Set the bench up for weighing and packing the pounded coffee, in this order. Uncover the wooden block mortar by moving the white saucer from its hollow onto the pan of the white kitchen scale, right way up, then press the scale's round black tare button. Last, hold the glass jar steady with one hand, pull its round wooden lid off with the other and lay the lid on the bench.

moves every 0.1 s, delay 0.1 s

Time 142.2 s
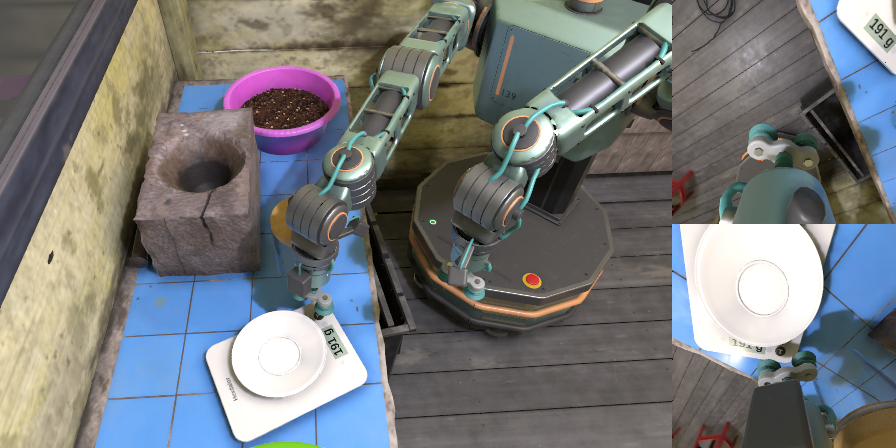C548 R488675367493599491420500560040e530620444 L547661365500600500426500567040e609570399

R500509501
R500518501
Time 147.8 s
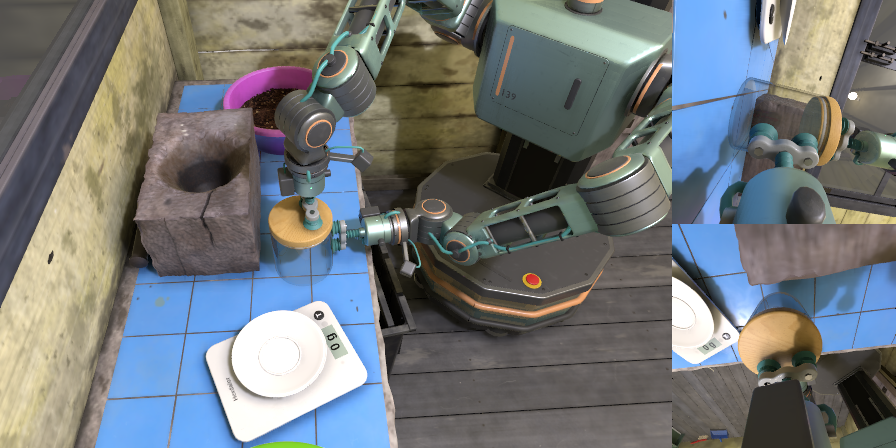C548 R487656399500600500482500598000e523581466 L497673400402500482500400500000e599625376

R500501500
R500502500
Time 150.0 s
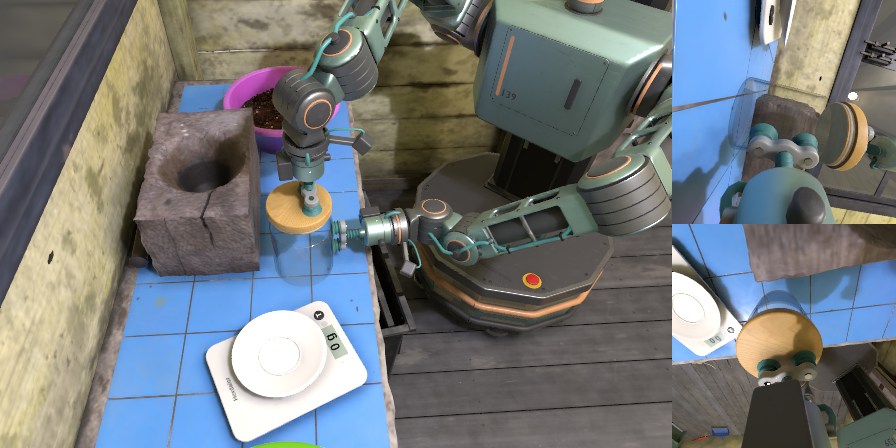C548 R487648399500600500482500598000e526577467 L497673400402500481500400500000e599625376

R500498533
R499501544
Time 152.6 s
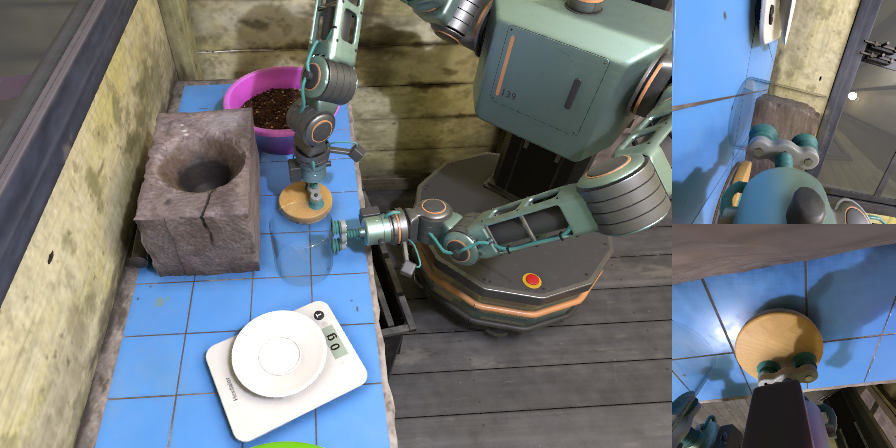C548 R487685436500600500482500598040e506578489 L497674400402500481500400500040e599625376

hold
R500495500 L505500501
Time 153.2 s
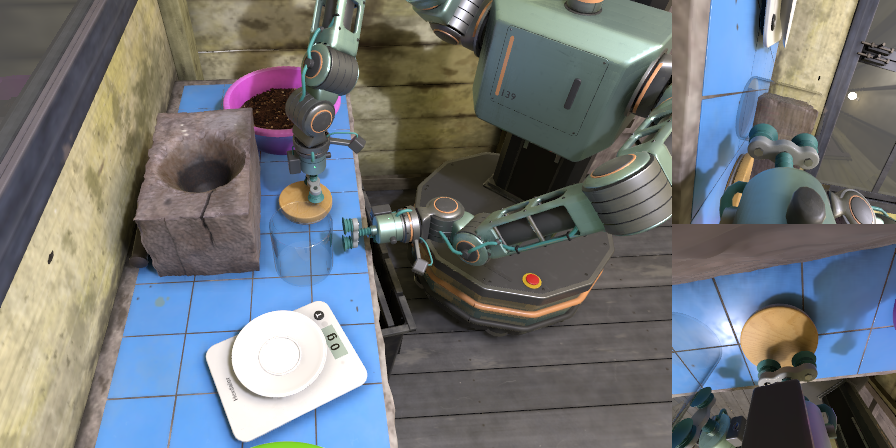C548 R488677436500600500482500598040e507575491 L504673401402500481500400500040e601623375

R500453500 L539496508
R500453500 L536495507
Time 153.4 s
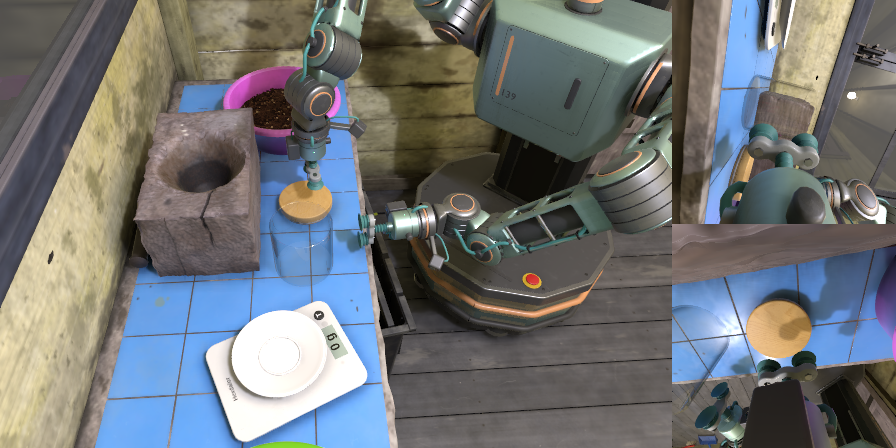C548 R487665436500600500482500598040e512568495 L514672403402501482499400500040e603620374

R501459501 L529496505e507507494
R503470503 L519498503e509513492
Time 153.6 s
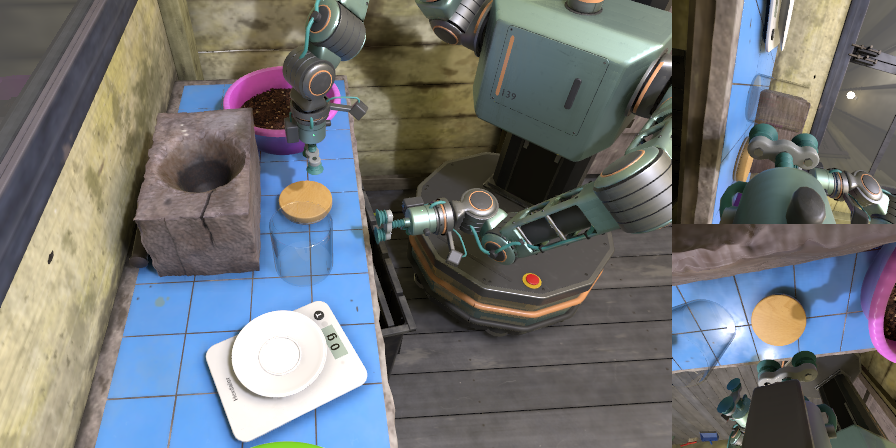C548 R488658436500600500482500598040e514565497 L519671404402501481499400500040e603620374

R507482507 L509500501500500501500e504509495
R508491508 Le500504500
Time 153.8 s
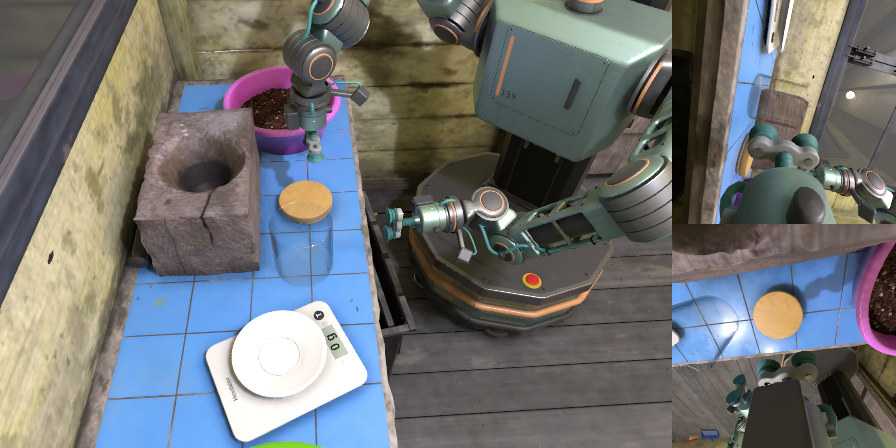C548 R488652437500600500482500598040e517562499 L523671404402501481499400500040e605622372

R504497506
hold
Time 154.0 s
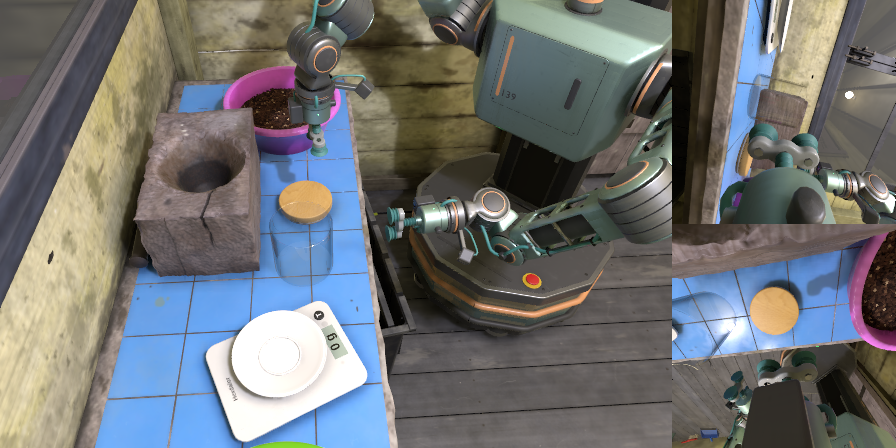C548 R490651439500600500482500598040e518561502 L523671405402500481500400500040e605623372

hold
hold
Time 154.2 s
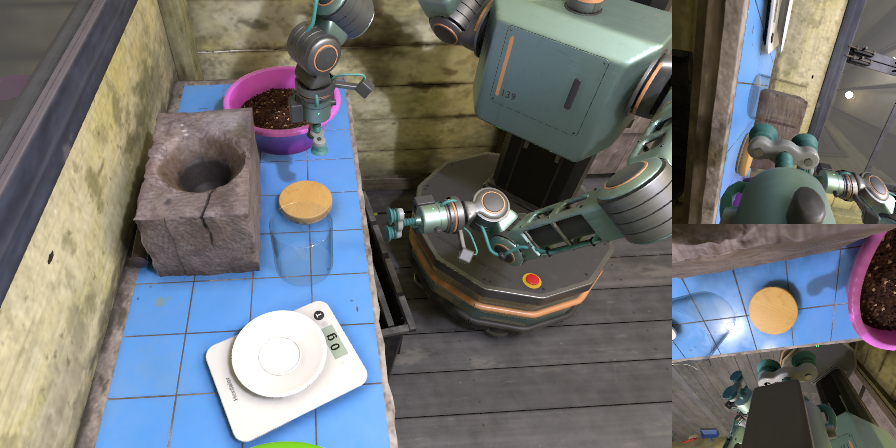C548 R490651439500600500482500598040e518561502 L523671405402500481500400500040e605623372

hold
hold
R501499500
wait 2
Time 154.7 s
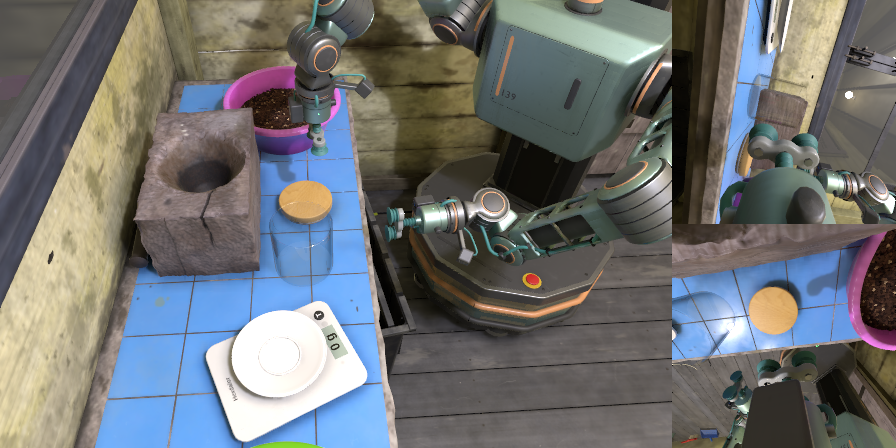C548 R490651439500600500482500598040e518561502 L523671405402500481500400500040e605623372

hold
hold
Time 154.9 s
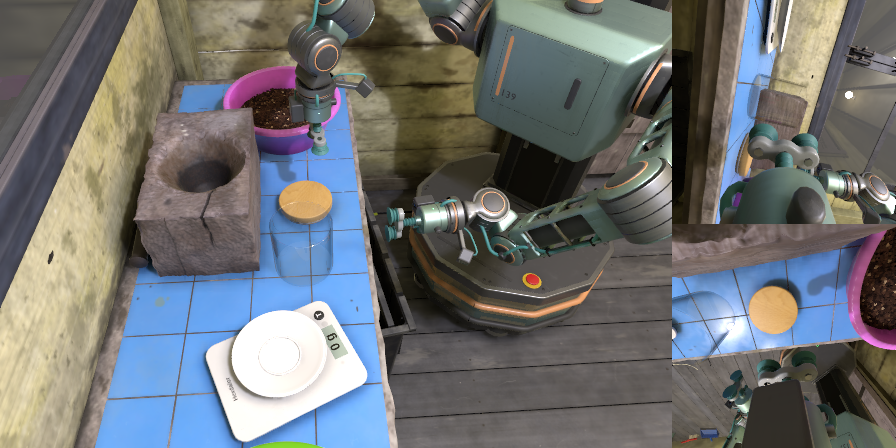C548 R490651439500600500482500598040e518561502 L523671405402500481500400500040e605623372

hold
hold
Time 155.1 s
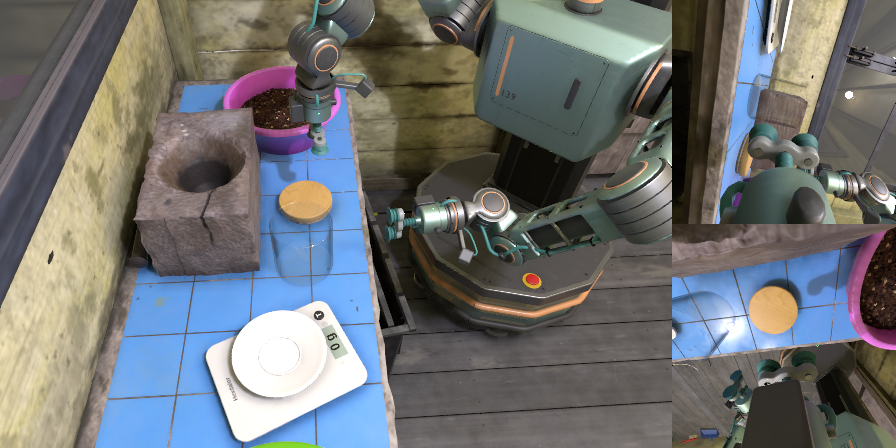C548 R490651439500600500482500598040e518561502 L523671405402500481500400500040e605623372

hold
hold
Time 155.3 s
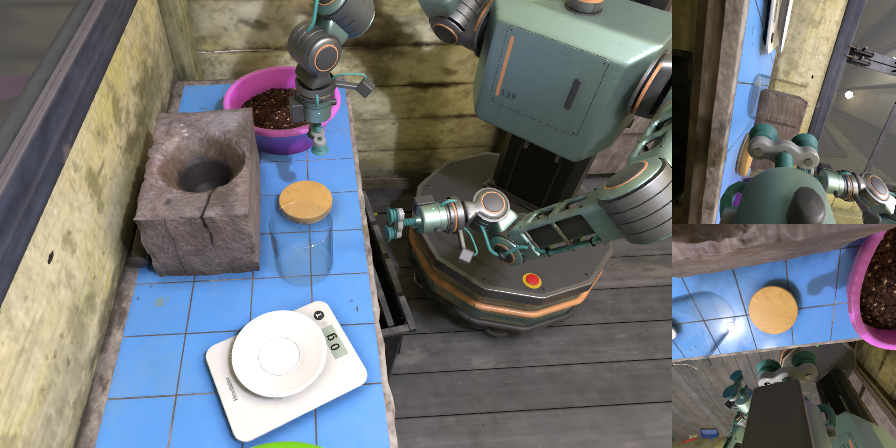C548 R490651439500600500482500598040e518561502 L523671405402500481500400500040e605623372

hold
hold
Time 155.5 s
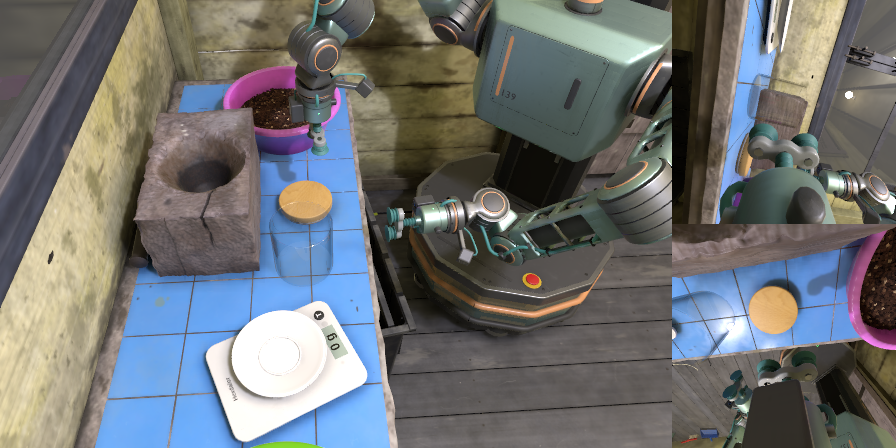C548 R490651439500600500482500598040e518561502 L523671405402500481500400500040e605623372

done
